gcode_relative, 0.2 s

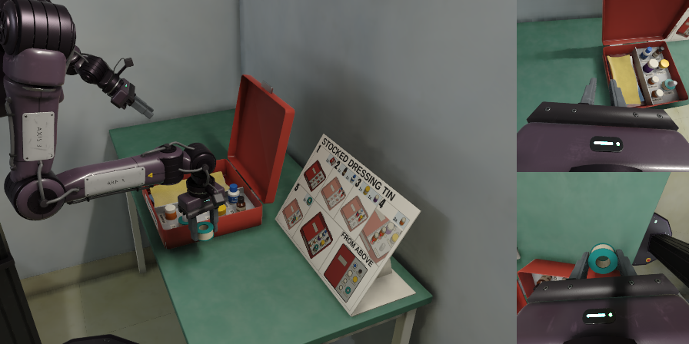R 357 -242 116, 0 -1 -100, -100 1 0, 49. L 464 220 263, 62 -34 -71, -48 -87 0, 24. Base. Camera -151 -1089 868, 54 67 -51, 78 -63 0

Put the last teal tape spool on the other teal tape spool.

T1 G91 G1 X6.1 Y26.6 Z-0.1 A0.0 B0.0 C0.0 S38.8
